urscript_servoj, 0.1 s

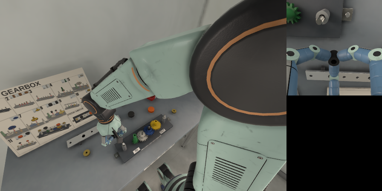R joints -22 -1 123 -5 48 -37, 323 129 68, 1 1 -100, 47 88 1, 13, tips 0 -15 132, 12 7 132, -12 7 132. Torso joints 165. Base. Camera 46 160 569, 58 -43 -69, -60 -80 0
servoj([-0.3764, -0.0142, 2.1397, -0.0894, 0.8293, -0.6461])
rq_move(232)
set_thumb([0.000, -0.015, 0.132])
set_index([0.012, 0.007, 0.132])
set_middle([-0.012, 0.007, 0.132])
set_torso([0.165])
set_base([0.000, 0.000, 0.0000])

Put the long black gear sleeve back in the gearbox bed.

servoj([-0.2732, -0.1323, 2.2129, -0.0658, 0.8734, -0.7645])
rq_move(255)
set_thumb([0.000, -0.010, 0.129])
set_index([0.006, 0.003, 0.128])
set_middle([-0.006, 0.003, 0.128])
